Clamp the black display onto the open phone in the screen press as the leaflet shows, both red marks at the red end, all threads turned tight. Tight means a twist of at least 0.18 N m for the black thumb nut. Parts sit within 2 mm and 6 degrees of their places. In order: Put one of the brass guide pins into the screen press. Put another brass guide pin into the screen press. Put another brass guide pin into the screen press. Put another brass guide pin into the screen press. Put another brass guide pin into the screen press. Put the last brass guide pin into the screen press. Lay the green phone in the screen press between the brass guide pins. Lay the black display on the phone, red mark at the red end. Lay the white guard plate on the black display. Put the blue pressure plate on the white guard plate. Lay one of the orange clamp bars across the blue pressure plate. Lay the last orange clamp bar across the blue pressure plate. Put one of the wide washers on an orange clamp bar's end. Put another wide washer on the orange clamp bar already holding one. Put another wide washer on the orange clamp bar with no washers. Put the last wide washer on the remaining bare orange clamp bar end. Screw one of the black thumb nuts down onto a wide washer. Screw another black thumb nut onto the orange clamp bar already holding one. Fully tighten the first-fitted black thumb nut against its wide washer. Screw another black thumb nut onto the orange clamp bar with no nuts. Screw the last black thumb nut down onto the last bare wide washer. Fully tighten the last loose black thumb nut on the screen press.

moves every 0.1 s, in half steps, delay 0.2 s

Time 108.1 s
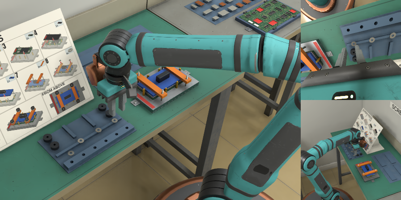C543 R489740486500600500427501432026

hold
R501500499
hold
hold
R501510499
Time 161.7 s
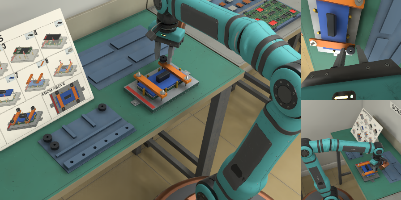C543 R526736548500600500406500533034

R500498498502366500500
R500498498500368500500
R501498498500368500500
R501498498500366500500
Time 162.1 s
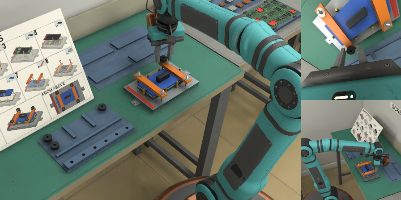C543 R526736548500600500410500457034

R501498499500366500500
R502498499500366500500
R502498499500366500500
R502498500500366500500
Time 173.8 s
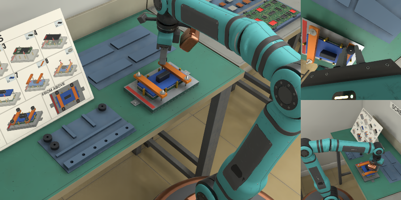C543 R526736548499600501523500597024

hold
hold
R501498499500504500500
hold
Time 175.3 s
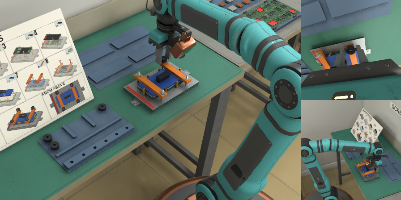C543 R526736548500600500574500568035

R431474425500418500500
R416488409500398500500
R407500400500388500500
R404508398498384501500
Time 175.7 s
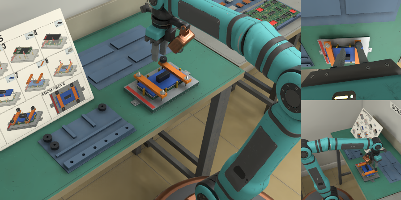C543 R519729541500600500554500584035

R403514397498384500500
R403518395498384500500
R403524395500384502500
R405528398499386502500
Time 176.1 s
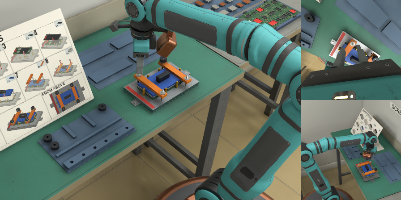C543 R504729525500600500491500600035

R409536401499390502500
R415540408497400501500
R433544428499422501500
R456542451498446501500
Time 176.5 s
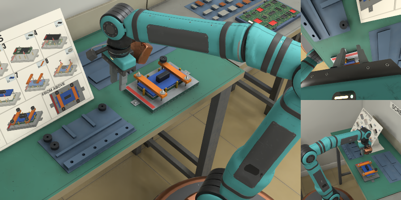C543 R487734508500600501432500573035

R477530474
R492514488498488501500
hold
hold
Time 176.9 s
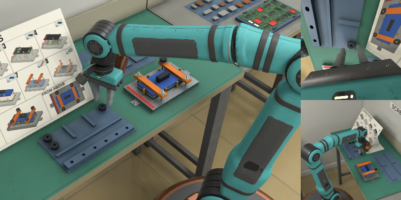C543 R478741498500600500410500543035

hold
R502512499500498500500
R502524499
R502532499
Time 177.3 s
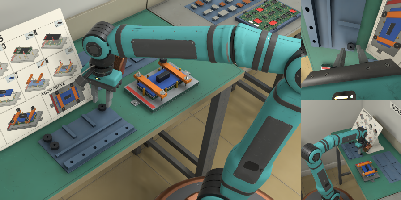C543 R478742498500600500409500541035

R501530497
hold
R502508499
R502500499
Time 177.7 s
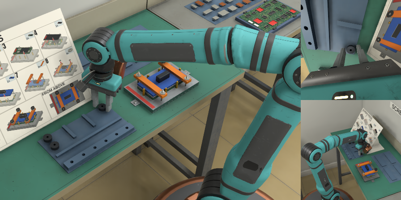C543 R478747498500600500409500541035

R502498499501500502483
hold
hold
hold
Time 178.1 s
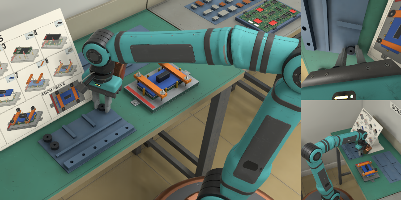C543 R478748498500600500409500541024

hold
R502498499500500500493
R502498499500500500504
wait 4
R504478500500496500500
R510458502500486500500
R529448511500452500500
R552450522500418500500
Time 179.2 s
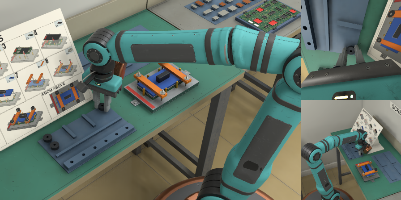C543 R478746498500600500408500539024

R571460529500392500500
R577468532500382500500
R577476532502380500500
R576480532502380500500
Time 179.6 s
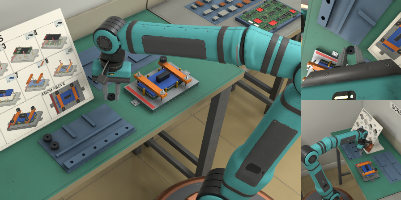C543 R486738502500600500400500494024

R574482530502380501500
R575484530501382498500
R573484531501382498500
R574486531502382499500
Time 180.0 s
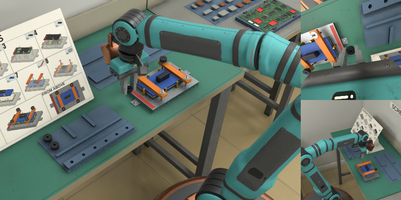C543 R499735507499600500428499431024

R574486530500382500500
R574486529500384500500
R571488529502384500500
R571488528502386498500
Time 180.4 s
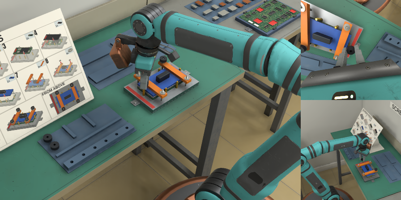C543 R511733513499600500489500401024

R570490530502386498500
R570488531501388498500
R570488529501388498500
R568488529501388498500
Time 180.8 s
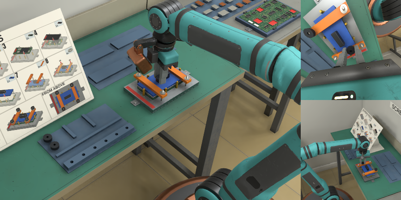C543 R523731518499600500553500415024

R570490530501386499500
R569490530502386499500
R566490529501392497500
R556494524501408498500
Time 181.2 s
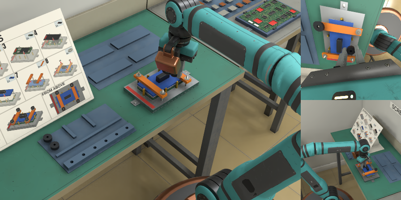C543 R535730523499600500594501465024

R544498519500428498500
R526500511500458498500
R513500506500480498500
hold
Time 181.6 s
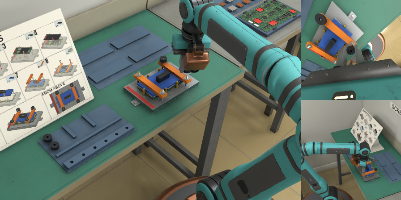C543 R544729527499600500599501516024

hold
hold
R500510500
R500522500
R500528500
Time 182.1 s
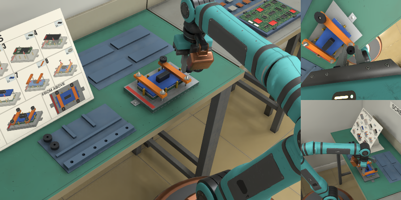C543 R545729527500600500598500521024

R500526498
R500520498
R500516498
R500510500
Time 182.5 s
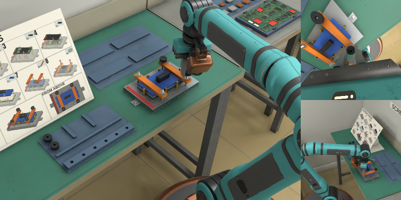C543 R545733528500600500598500521024

hold
hold
R502500500500542500500
R502500498500586500500
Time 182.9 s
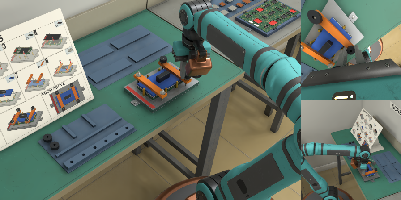C543 R545735527500600500598500521024

R502500498500620500500
R502500500500630500500
R502500500500634502500
R502500499501634502500
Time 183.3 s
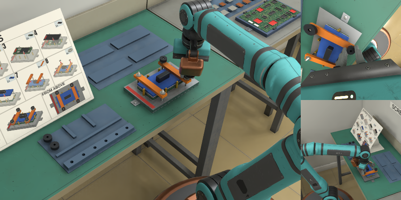C543 R545735527500600500599500484024

R502500499500634500500
R501500499500634500500
R501500498500634500500
R503500499500634500500
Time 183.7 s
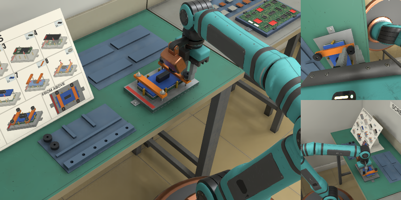C543 R545735527500600500559500419024

R502500499500632500500
R502500498500632500500
R502500498500632500500
R501500497500632500500
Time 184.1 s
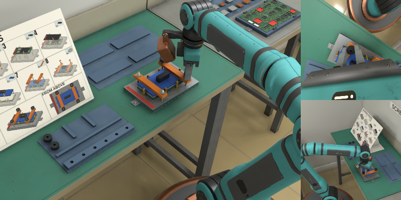C543 R545735527500600500485500401024

R502500499500632500500
R501500499500634500500
R501500498500634500500
R501500498500634500500
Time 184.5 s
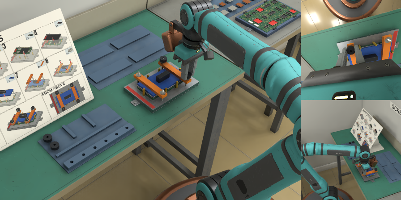C543 R545735527500600500420500440024

R500500498500632500500
R502500498500632500500
R502500498500632500500
R501500497500632500500
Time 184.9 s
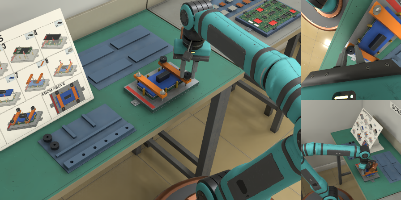C543 R545735527500600500401499514024

R502500499500632500500
R502500499500632500500
R501500498500634500500
R501500498500634500500
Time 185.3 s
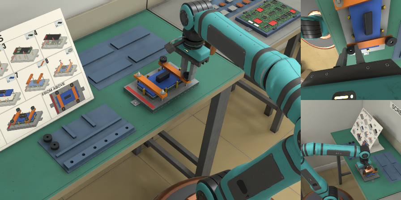C543 R545735527500600501439499579024

R501500498499634502500
R502500498500632502500
R502500500498632500500
R502500499498624501500
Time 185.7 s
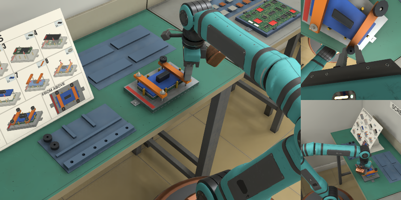C543 R545735527500600501513499599024

R502500499498590501500
hold
hold
R501500498500504500500
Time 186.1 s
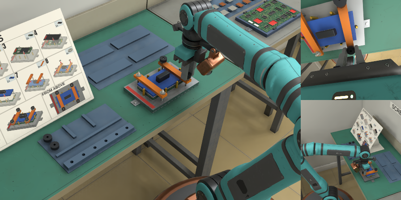C543 R545736527500600500574500567024

hold
hold
hold
R501500498500456500510
R501500498500412500500
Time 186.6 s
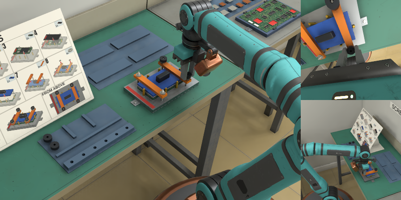C543 R545736527500600500579500561024

R501500498500380500500
R500498500500370500500
R500498500500368500500
R500498500500366500500
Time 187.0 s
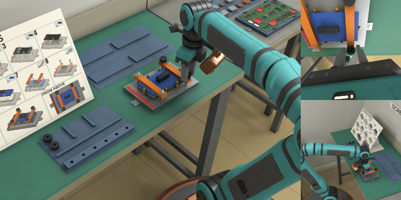C543 R545736527500600500550500587034

R502498500500366500500
R502498498500366500500
R501498498502366501500
R501498498502366501500
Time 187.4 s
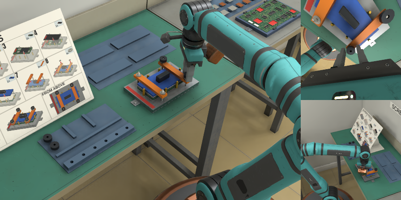C543 R545736527500600500474500597034

R501498498502366501500
R502498499500366500500
R500498500500366500500
R500498500500366500500
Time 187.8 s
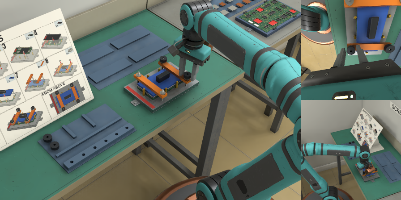C543 R545736527500600500413500550034

R500498500500366500500
R502498498500366500500
R502498499500366500500
R501498498500368500500
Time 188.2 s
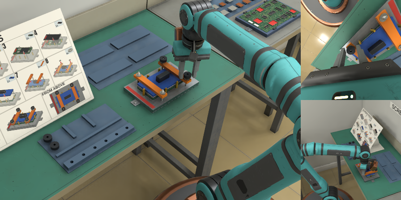C543 R545736527500600500403500474034

R500500500502368501500
R500500500501366502500
R502498499500366500500
R502498499500366500500
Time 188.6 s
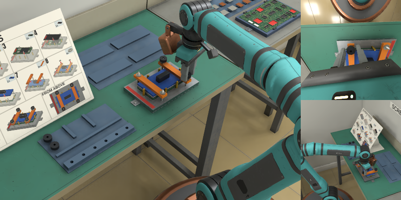C543 R545735527500600500450500414034

R500498500498366500500
R500498500498366500500
R500498500500366500500
R501498498500366500500
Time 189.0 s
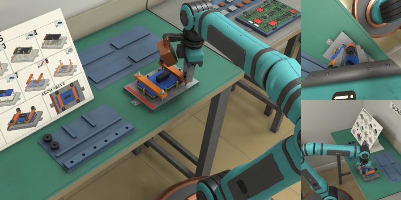C543 R545735527500600500526501403034

R501498498500366500500
R502500499500374500500
R500500500500410500500
hold
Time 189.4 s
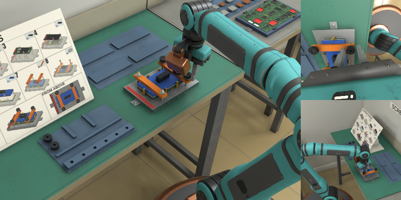C543 R545735527500600500587500450034

hold
R502498500500496500485
hold
hold
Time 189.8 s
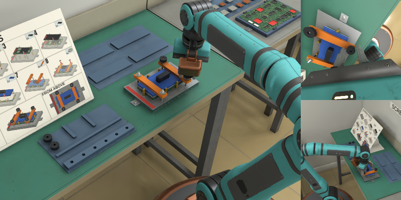C543 R545736527500600500599500487034

R502498498
R502498498500508500500
R502498498500544500500
R502498498500586500500
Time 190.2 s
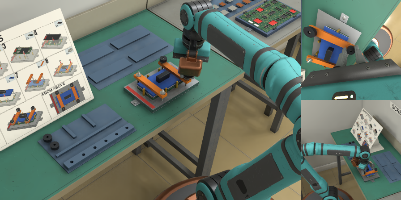C543 R545736527500600500599500488024

R502498498500618500500
R501498497500630500500
R502498499500634500500
R502498499500634500500
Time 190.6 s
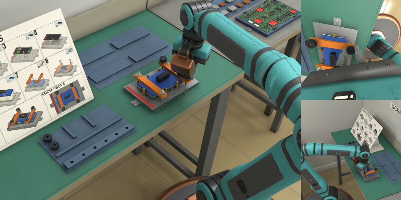C543 R545736527500600500587500451024

R501498498500636500500
R501498498500634500500
R501498498500634500500
R502498498500634500500
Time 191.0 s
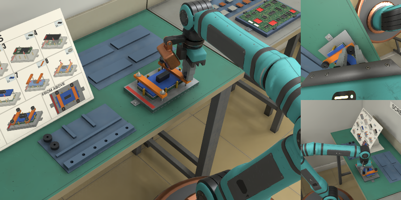C543 R545736527500600500527500404024

R502498498500634500500
R502498499500634500500
R502498499500634500500
R502498499500634500500
